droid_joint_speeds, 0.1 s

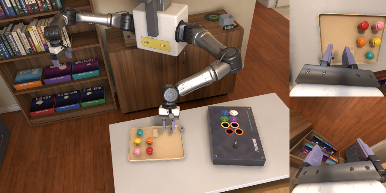R joints 116 56 -102 93 105 -97 122, 534 -360 1090, 1 2 -100, 100 7 2, 94. L joints 101 53 -112 100 -111 66 73, 601 339 916, 41 14 -90, 34 -94 0, 30. Torso joints 335. Base. Camera 1331 727 1860, -62 -43 -66, -50 86 -10

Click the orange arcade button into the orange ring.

[0.00, 0.00, 0.00, -0.01, 0.00, 0.00, 0.00, 0.00, -0.20, -0.53, 0.13, -0.59, 0.14, -0.15, -0.29, 0.68, 0.001, 0.000, 0.000, 0.00]
